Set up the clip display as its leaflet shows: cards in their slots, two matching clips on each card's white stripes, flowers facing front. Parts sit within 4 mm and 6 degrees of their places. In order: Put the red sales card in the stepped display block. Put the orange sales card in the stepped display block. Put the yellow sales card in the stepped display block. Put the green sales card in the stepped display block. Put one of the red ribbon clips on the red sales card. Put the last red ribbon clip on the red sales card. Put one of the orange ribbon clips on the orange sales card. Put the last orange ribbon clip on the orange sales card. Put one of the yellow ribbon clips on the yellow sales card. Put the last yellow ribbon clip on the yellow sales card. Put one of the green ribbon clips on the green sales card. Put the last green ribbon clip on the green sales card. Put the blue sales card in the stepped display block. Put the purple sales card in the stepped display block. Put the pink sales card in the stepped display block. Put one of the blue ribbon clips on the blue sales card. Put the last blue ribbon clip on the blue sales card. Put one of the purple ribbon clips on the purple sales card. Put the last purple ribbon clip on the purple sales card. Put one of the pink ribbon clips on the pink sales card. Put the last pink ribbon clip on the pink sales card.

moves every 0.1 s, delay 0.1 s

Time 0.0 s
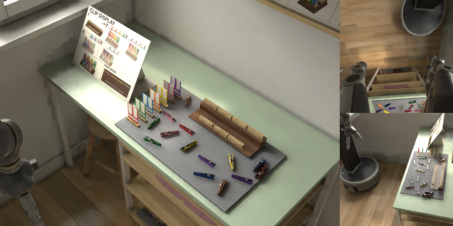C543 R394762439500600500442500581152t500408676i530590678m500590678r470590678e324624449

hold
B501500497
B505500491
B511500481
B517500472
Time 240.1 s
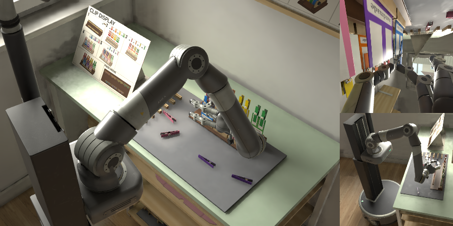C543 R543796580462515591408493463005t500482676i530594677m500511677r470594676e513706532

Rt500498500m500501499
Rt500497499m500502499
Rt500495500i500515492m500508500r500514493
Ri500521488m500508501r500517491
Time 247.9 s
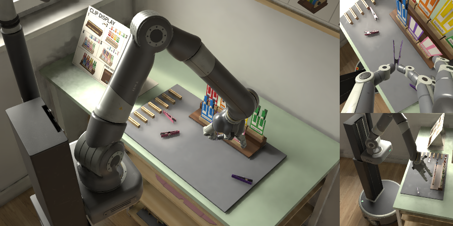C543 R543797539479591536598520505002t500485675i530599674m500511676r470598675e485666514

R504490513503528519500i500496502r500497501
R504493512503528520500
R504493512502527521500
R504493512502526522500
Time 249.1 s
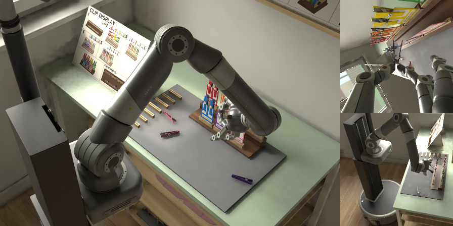C543 R547785556461556573489576436002t500486675i530594677m500511676r470595676e501681521

R504493512498516530500
R504494512498515530500
R503494513498514530500
R503494513497513531500
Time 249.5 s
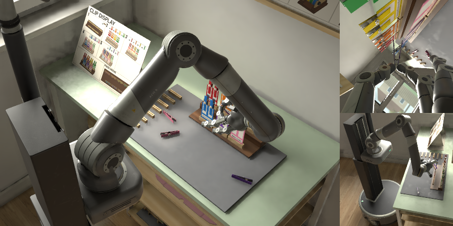C543 R549782562458540581443557442002t500486675i530594677m500511676r470595676e506687523

R503495513497511532500
R504496513497509532500
R504499512497508531500
R503504510498506526500
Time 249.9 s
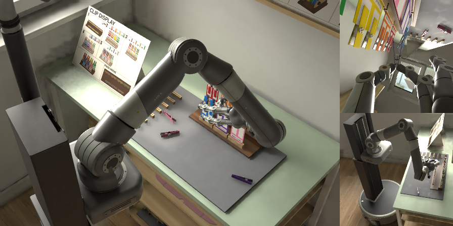C543 R551779568455524586415518451002t500486675i530594677m500511676r470595676e511694524

R501507508498504520500
R500507505499503512500e508510499
R500506502500501505500e506505496
R500504500t500516493m500476489e504502496
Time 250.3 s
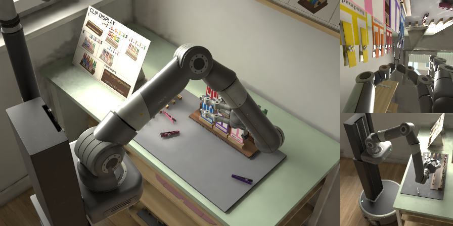C543 R551782571456514588410494456002t500486675i530594677m500511676r470595676e515700525

R500502500500500500500t500511496i500498500m500484494r500498501
Rt500507497m500489496
R500500500i500499500
Ri500501500r500501500
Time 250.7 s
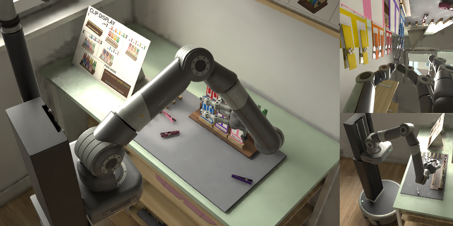C543 R551782571455514588411493456003t500485675i530592677m500511677r470593677e516701524

Ri500502500r500501500
R500501500
R500505500
R500510500
R500516500
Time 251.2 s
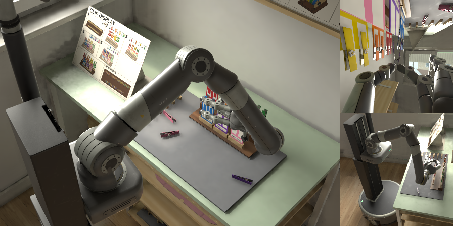C543 R551784571455514588411493456003t500485675i530594677m500511677r470594677e516702524

R500521500500501500500
R500521500
R500517500
R500512500
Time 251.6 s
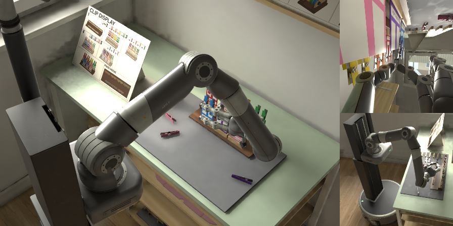C543 R551793571456513589410493456003t500485675i530594677m500511677r470594677e519707525

R500507500
R499504500
hold
hold
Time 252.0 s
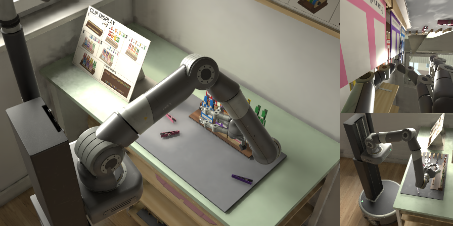C543 R551795571456513589410493456003t500485675i530594677m500511677r470594677e520710525

hold
Rt500504499m500494498
Rt500499500m500499500
Rt500498500m500501500
Rt500498499m500502499
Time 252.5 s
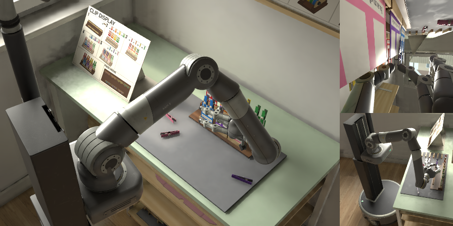C543 R551795571456514589410493457009t500482676i530594677m500514678r470594677e520710525

Rt500498499m500502499
Rt500494500i500509496m500507500r500509496
Ri500517491m500507500r500517491
R500499499i500521487r500521487
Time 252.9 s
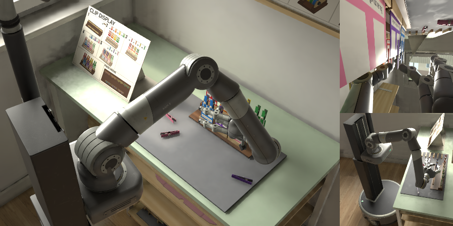C543 R551795571456514589410493456017t500478676i530599675m500518678r470599675e520710525

R501497497i500518487m500503500r500518487
R503493495i500512491
R503484494i500509493r500509493
R503476494500499498500
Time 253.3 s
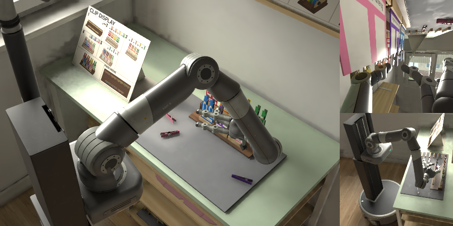C543 R552793570456514589410493457024t500475676i530621661m500522678r470620661e520709524

R504476492501498491500
R504483489503497483500i500501499r500501499
R505495486504494475500
R506505483504492469500
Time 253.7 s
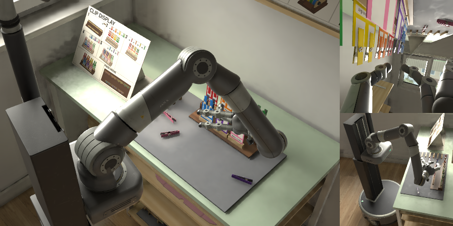C543 R553785566456520588412511453024t500475676i530624658m500522678r470624658e518700521

R507508483504490467500i500502498
R506509483504489467500i500502498e498491494
R506509482504488468500e498492495
R506509482504486469500
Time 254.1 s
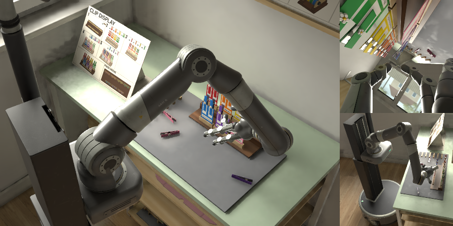C543 R556789558457536583437554444024t500475676i530623659m500522678r470625657e517696517

R506509483504485469500i500503497
R506509483503484470500
R506509483503483471500
R506509483503482471500
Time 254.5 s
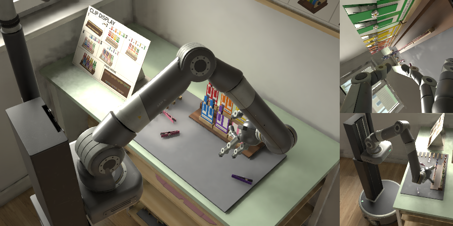C543 R559793550459551575483577438024t500475676i530623659m500522678r470625657e517692513

R505509482502481472500
R505509483502480473500
R506509483502478473500
R506509483502477474500
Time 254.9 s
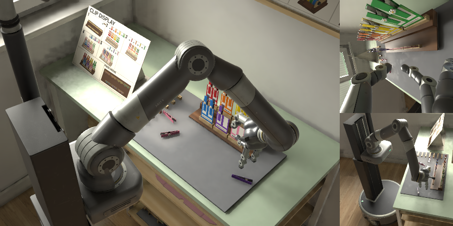C543 R562798542462565566535576445024t500475676i530623659m500522678r470625657e515688510

R506509483501476475500e495494498
R505510483500475476500e495494500
R506509484500474477500e496494498
R506509484500474479500
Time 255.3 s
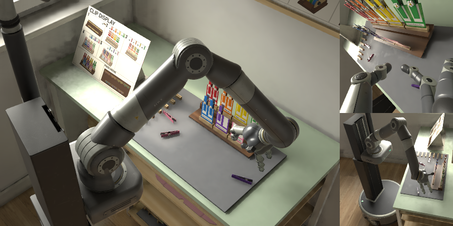C543 R564803534467578554578555469024t500475676i530623659m500522678r470625657e513685508

R506510483500473480500
R505509483499472480500
R505509483499471481500
R506509483498471483500
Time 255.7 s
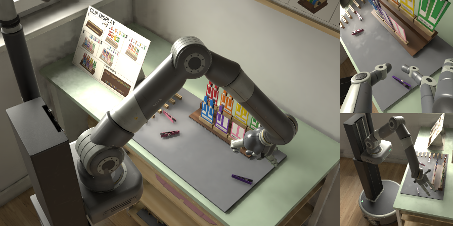C543 R567807527473587541596527507024t500475676i530623659m500522678r470625657e512682506

R506510483497470484500
R506510484497469485500
R505509484497469486500e497498502
R506510483496468487500
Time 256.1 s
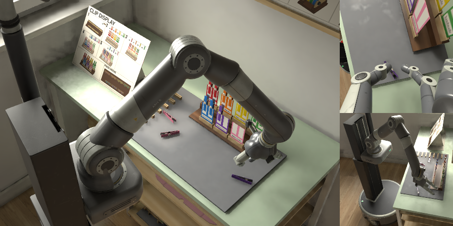C543 R570812519479594527586505551024t500475676i530623659m500522678r470625657e511680504

R506510483495468488500
R505509484495469490500
R504507488496475493500
R503505492497483495500
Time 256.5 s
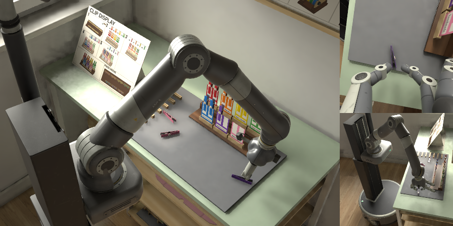C543 R572816511485598512553498585024t500475676i530622659m500522678r470625657e511680504

R501503495498491497500
R500501498498496499500
hold
R500501500
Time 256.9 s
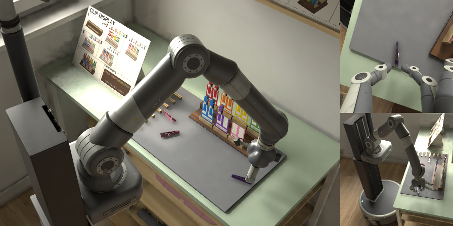C543 R573817509488599507541499591024t500475676i530622659m500522678r470625657e511680504

hold
hold
R500503500
R500507500
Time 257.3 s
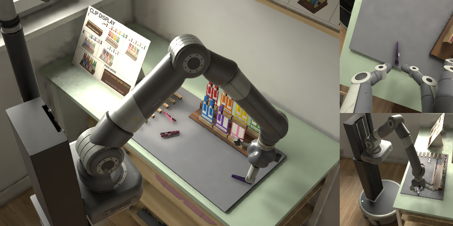C543 R573817509488599507542499591024t500475676i530622659m500522678r470625657e511680504

R500511500
R501514500501500499500
R501514500
R500512499
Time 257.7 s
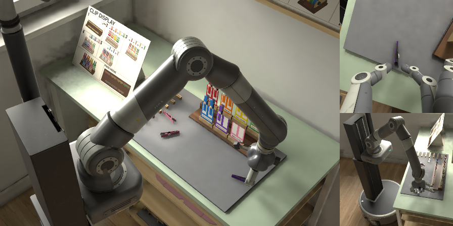C543 R573823509488599508542498591024t500475676i530622659m500522678r470625657e513682504

R500507500
R500504500
R500502500
hold
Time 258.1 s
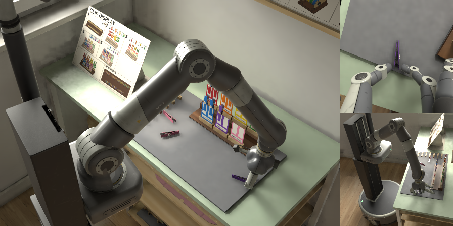C543 R573826509488599508542498591024t500475676i530622659m500522678r470625657e515684504

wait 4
Rt500505500i500502498m500496500
hold
Rt500505500
Rt500505500m500496501
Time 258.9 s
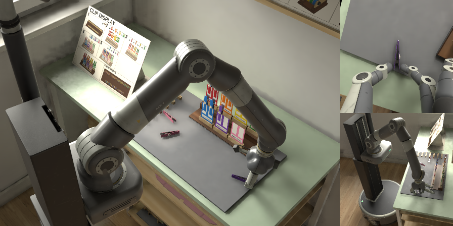C543 R573826509488599508542498591018t500478676i530622660m500519678r470625657e515684504

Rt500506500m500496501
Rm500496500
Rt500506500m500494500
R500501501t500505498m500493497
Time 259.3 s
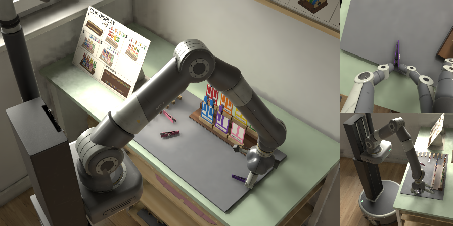C543 R573825509488599507542498591012t500481677i530621660m500516679r470625657e515684504

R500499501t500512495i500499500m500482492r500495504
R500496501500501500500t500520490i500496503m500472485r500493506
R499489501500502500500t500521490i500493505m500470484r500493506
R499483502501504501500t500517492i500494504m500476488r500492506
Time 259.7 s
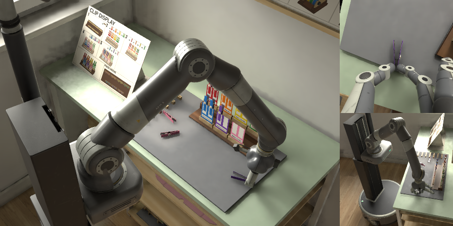C543 R573824509488599507543498590003t500485675i530615665m500511676r470620661e514684504

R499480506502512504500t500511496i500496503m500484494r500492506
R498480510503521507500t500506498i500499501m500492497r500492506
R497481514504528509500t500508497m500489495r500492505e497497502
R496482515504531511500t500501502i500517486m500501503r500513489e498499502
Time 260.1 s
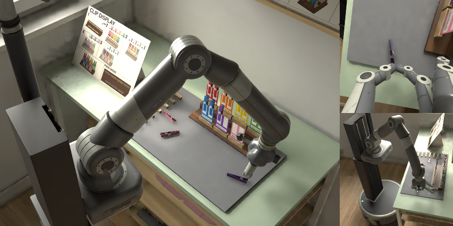C543 R572816513484598514563499578000t500488674i530608671m500506675r470611668e511680504

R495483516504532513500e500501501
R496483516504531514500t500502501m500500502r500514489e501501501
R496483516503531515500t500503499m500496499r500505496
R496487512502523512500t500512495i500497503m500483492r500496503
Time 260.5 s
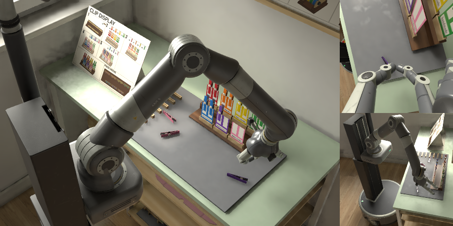C543 R570808520476593529591511540000t500487676i530623658m500508678r470624657e511680505

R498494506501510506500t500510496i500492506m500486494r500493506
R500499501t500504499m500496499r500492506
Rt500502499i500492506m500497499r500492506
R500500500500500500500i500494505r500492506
